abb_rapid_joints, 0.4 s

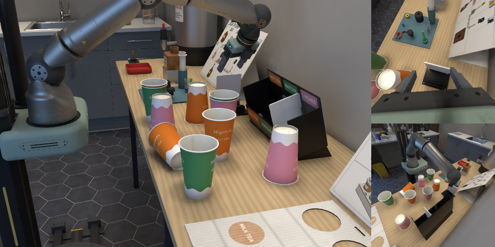R joints 17 50 22 62 15 83 66, 654 52 175, -18 53 -83, 94 34 1, 82. Torso joints 521. Camera 180 -1164 502, 23 89 -39, 97 -25 0
MoveAbsJ [16.9,49.5,22.1,62.2,15.3,82.9,66.2], vmax, fine, tool0;
g_MoveTo 82.0;
Set_torso [520.9];

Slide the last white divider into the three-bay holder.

MoveAbsJ [8.9,46.6,19.8,63.0,-1.0,82.6,52.0], vmax, fine, tool0;
g_MoveTo 59.0;
